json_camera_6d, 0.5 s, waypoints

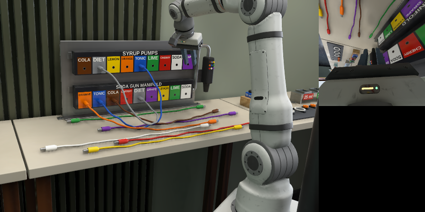R 121 -176 1314, 20 73 66, -87 -17 46, 24. Base. Camera 421, 5 -96 -28
{"arm": {"position": [0.121, -0.176, 1.314], "rotation": [-0.443, 0.666, -0.600, -0.874, -0.171, 0.455], "gripper": 0.024}, "base": [0.000, 0.000, 0.000]}

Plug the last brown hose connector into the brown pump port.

{"arm": {"position": [0.234, -0.032, 1.405], "rotation": [-0.656, 0.617, -0.434, -0.680, -0.234, 0.695], "gripper": 0.024}, "base": [0.000, 0.000, 0.000]}
